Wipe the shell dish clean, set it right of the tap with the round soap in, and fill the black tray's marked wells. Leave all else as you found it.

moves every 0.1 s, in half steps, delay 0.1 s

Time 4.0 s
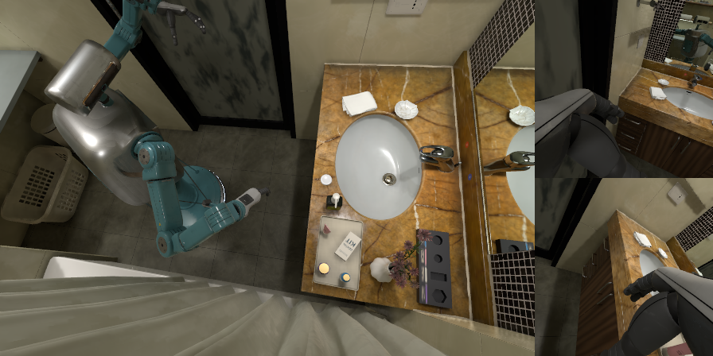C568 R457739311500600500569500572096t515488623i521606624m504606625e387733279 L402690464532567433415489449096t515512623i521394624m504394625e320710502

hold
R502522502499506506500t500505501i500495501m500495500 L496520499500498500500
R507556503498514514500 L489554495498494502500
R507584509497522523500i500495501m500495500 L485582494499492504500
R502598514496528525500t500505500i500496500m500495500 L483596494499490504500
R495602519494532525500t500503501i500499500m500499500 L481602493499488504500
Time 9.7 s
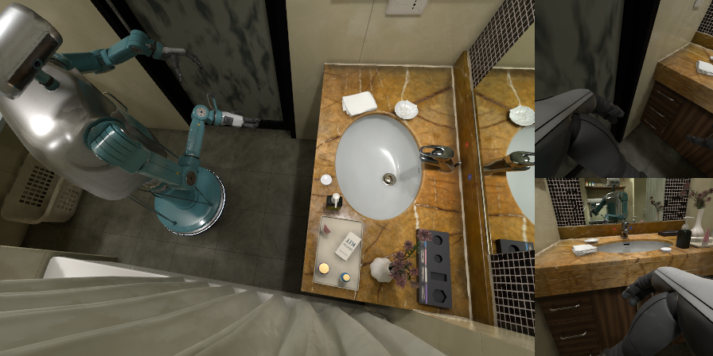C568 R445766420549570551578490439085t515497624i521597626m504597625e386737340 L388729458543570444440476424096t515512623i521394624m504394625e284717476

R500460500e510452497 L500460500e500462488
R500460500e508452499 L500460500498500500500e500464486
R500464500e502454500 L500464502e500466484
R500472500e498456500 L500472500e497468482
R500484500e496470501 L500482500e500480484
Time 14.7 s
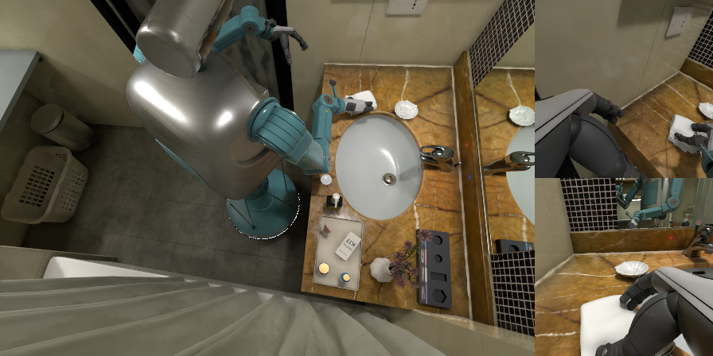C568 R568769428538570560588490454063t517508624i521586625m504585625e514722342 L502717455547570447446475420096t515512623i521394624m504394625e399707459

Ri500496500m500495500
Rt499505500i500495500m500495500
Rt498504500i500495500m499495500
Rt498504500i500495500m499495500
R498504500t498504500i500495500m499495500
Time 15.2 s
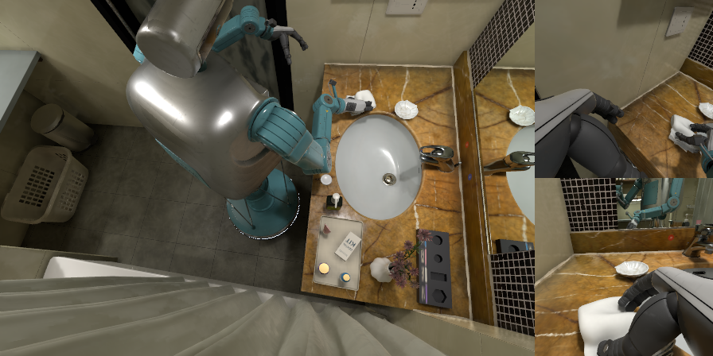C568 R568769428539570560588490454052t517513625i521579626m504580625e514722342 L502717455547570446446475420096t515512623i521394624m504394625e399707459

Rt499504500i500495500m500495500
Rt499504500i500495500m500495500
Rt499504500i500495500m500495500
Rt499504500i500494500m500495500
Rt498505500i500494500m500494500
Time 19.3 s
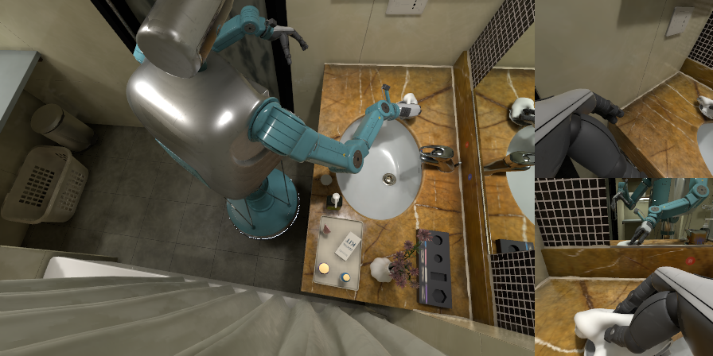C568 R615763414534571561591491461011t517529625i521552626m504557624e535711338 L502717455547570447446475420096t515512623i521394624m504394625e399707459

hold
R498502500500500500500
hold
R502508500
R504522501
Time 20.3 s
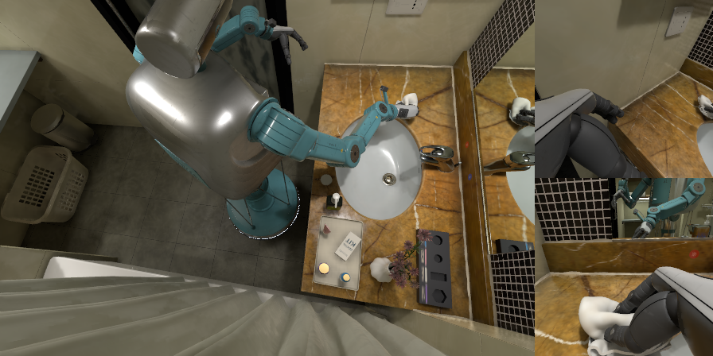C568 R613767417535571562591490460010t517529625i521552626m505557624e533712342 L502717455547570447446475420096t515512623i521394624m504394625e399707459

R485506466
R510508460
R538508482
R544508512
R522508537
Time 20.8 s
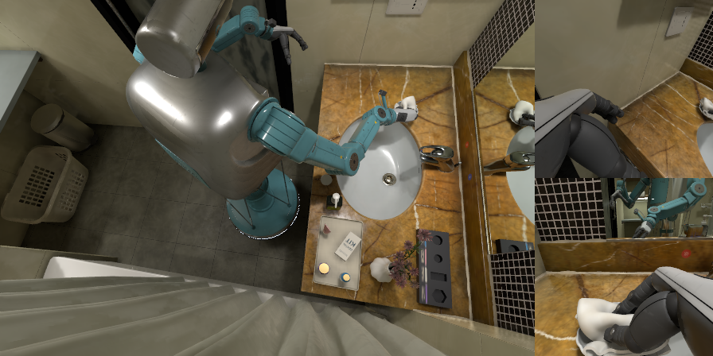C568 R615767412534571562591491461010t517529625i521552626m505556624e535711340 L502717455547570447446475420096t515512623i521394624m504394625e399707459

R490508542
R459508524
R451508497
R471508464
R501510451
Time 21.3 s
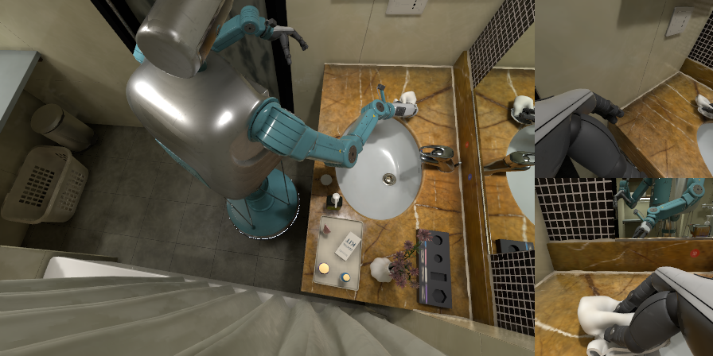C568 R610767417534571562591490460010t517529625i521552626m505556624e531714339 L502717455547570446446475420096t515512623i521394624m504394625e399707459

R534510467
R546510495
R534508527
R506508544
R473508534
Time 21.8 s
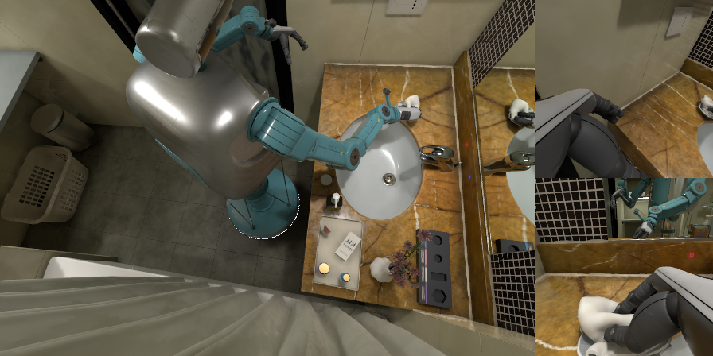C568 R617767415534571562591490461010t517529625i521552626m505556624e534711345 L502717455547570447446475420096t515512623i521394624m504394625e399707459

R453508511
R458510476
R484510456
R520510457
R542510480
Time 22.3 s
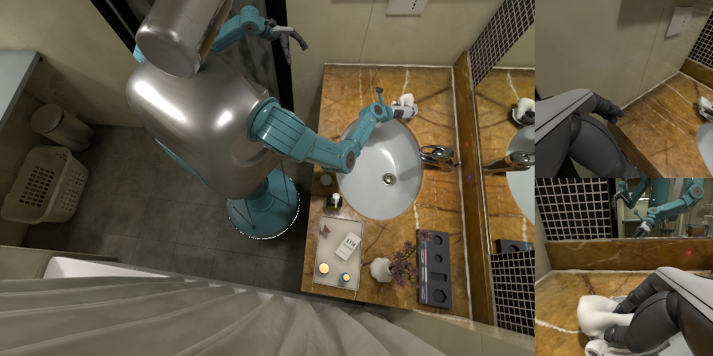C568 R611767413534571562591490460010t517529625i521552626m505556624e531714337 L502717455547570446446475420096t515512623i521394624m504394625e399707459

R542508514
R522508537
R486508542
R459508526
R452510491
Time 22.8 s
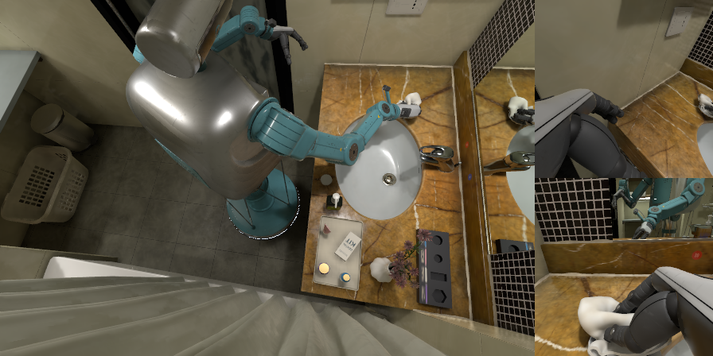C568 R615767418534571562591490460010t517529625i521552626m505556624e532712345 L502717455547570447446475420096t515512623i521394624m504394625e399707459

R470510462
R505510451
R534510467
R546510499
R534510527
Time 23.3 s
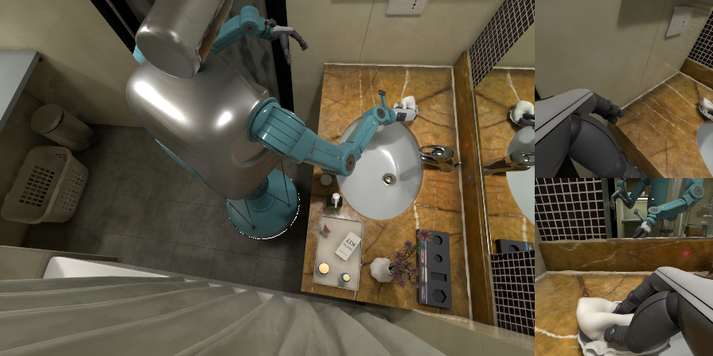C568 R614767412534571562591491461010t517529625i521552626m505556624e532713340 L502717455547570447446475420096t515512623i521394624m504394625e399707459

R500508542
R471508537
R452508507
R458510476
R487510453
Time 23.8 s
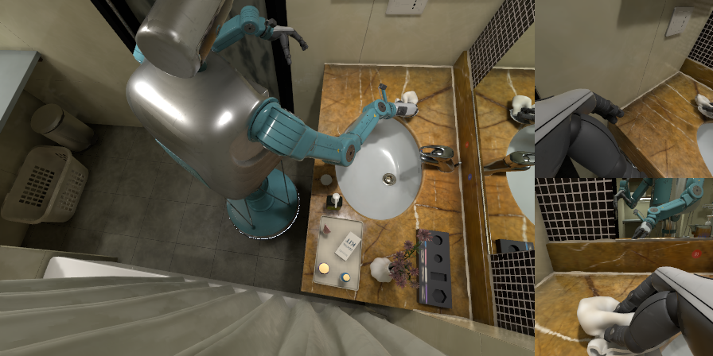C568 R611767417534571562591490460010t517529625i521552626m505557624e529715341 L502717455547570446446475420096t515512623i521394624m504394625e399707459

R522510456
R544510484
R543508516
R516508540
R486508542
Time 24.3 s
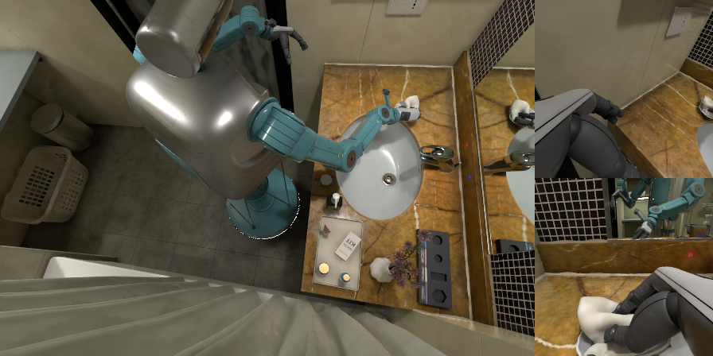C568 R617767414534571562591490461010t517529625i521552626m505556624e532712345 L502717455547570447446475420096t515512623i521394624m504394625e399707459

R458508520
R452510501
R467510495
hold
hold
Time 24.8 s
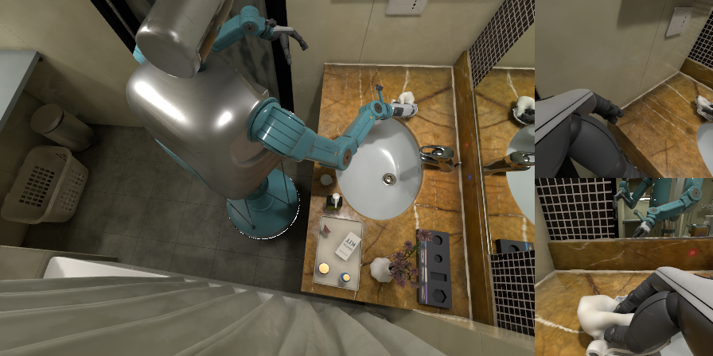C568 R609767418534571562591490460010t517529625i521552626m505556624e528715343 L502717455547570447446475420096t515512623i521394624m504394625e399707459

hold
hold
R500510488
R503510463498500502500
R515510449
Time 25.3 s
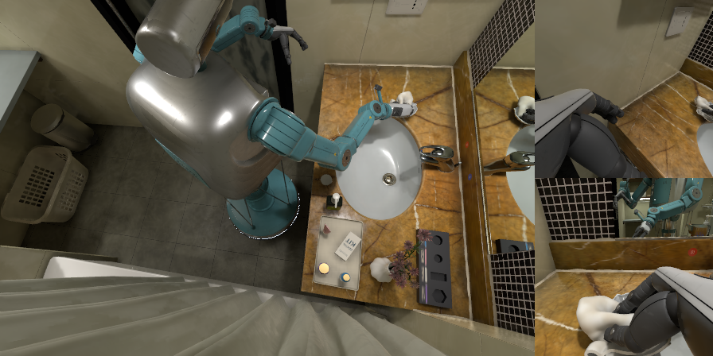C568 R609767417534571562591490461010t517529625i521552626m505556624e528716340 L502717455547570446446475420096t515512623i521394624m504394625e399707459

R538510466
R546510499
R531508530
R500508542
R466510533
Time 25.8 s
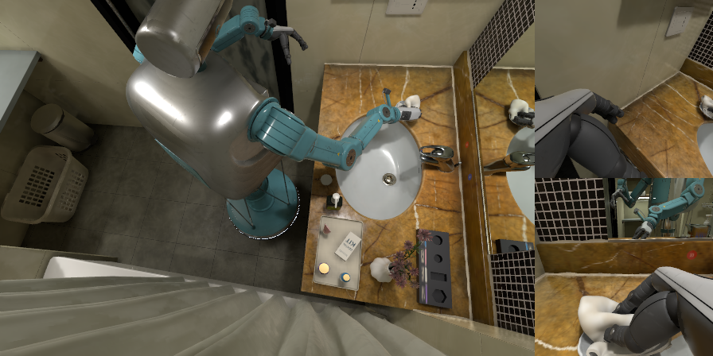C568 R617767415534571562591491461010t517529625i521552626m505556624e532712346 L502717455547570447446475420096t515512623i521394624m504394625e399707459

R452510507
R462510473
R487510453
R524510458
R544510484
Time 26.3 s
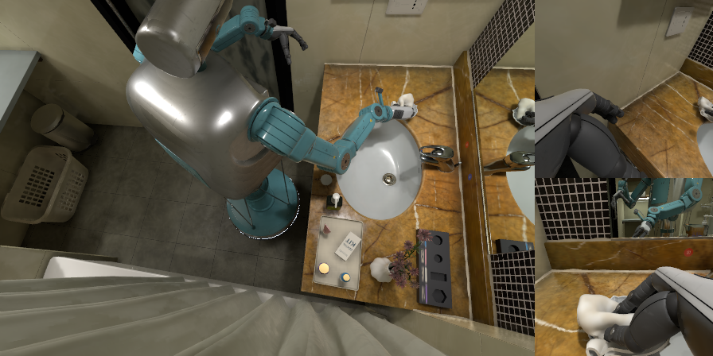C568 R610767413534571562591491461010t517529625i521552626m505556624e528716339 L502717455547570446446475420096t515512623i521394624m504394625e399707459

R541510518
R518510540
R482510541
R457510522
R454510486
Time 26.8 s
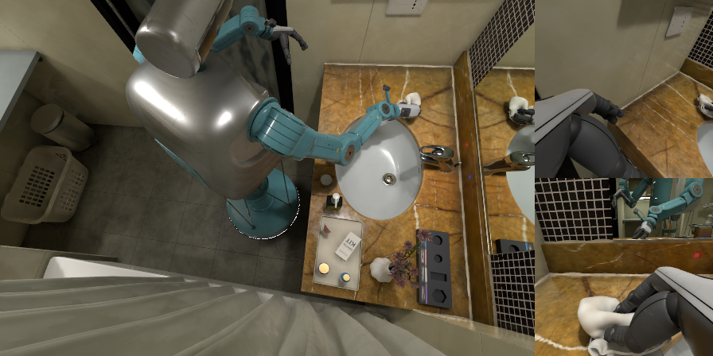C568 R614767418534571562591490460010t517529625i521552626m505556624e529714346 L502717455547570447446475420096t515512623i521394624m504394625e399707459

R472510460
R507510452
R536510469
R547510503
R533510532
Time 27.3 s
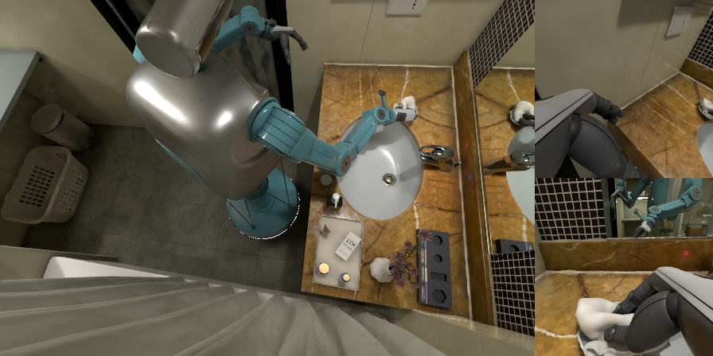C568 R614767412534571562591491461010t517529625i521552626m505556624e530714342 L502717455547570447446475420096t515512623i521394624m504394625e399707459

R498508543
R466510533
R452510503
R460510471
R491510453
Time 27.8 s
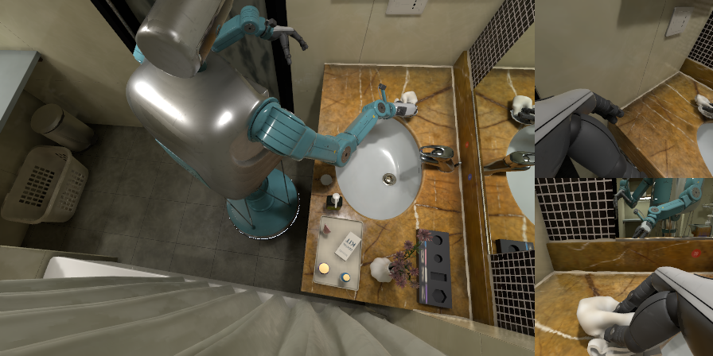C568 R611767417534571562591490460010t517529625i521552626m505557624e526716342 L502717455547570446446475420096t515512623i521394624m504394625e399707459

R524510458
R545510488
R541510518
R514510540
R482510541
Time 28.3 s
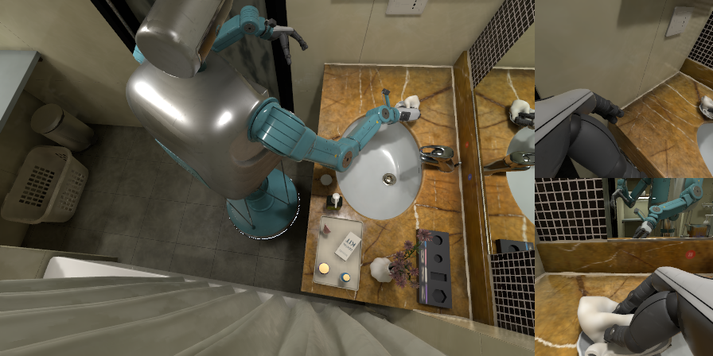C568 R617767415534571562591491461010t517529625i521552626m505556624e530713346 L502717455547570447446475420096t515512623i521394624m504394625e399707459

R456510518
R454510486
R476510457
R507510452
R538510472
